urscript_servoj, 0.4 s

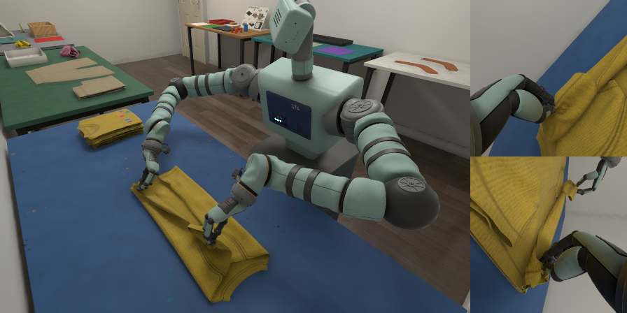R joints 60 70 -53 108 -124 29 135, 608 -185 33, 70 -1 -71, 11 99 10, 0, tips 10 39 101, 18 45 104, 4 49 105. L joints 86 65 -76 125 56 -90 117, 561 147 67, 27 0 -96, -96 2 -27, 0, tips 10 -41 101, 18 -45 104, 2 -47 105. Torso joints 150. Base. Camera 778 483 582, -53 -63 -57, -76 65 0
servoj([1.0394, 1.2261, -0.9311, 1.8906, -2.1721, 0.5004, 2.3544]) # right
rq_move(255) # right
set_thumb([0.010, 0.039, 0.101]) # right
set_index([0.018, 0.045, 0.104]) # right
set_middle([0.004, 0.049, 0.105]) # right
servoj([1.5052, 1.1406, -1.3297, 2.1868, 0.9798, -1.5651, 2.0420]) # left
rq_move(255) # left
set_thumb([0.010, -0.041, 0.101]) # left
set_index([0.018, -0.045, 0.104]) # left
set_middle([0.002, -0.047, 0.105]) # left
set_torso([0.150])
set_base([0.000, 0.000, 0.0000])

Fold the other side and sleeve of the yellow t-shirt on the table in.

servoj([1.0678, 1.2224, -0.9423, 1.8706, -2.1353, 0.5150, 2.3228]) # right
set_thumb([0.016, 0.059, 0.090]) # right
set_index([0.016, 0.028, 0.096]) # right
set_middle([0.004, 0.039, 0.100]) # right
servoj([1.5598, 1.1226, -1.3006, 2.0686, 1.0711, -1.4975, 1.9200]) # left
set_thumb([0.016, -0.061, 0.089]) # left
set_index([0.016, -0.029, 0.096]) # left
set_middle([0.004, -0.037, 0.100]) # left
set_base([0.000, 0.000, -0.0003])
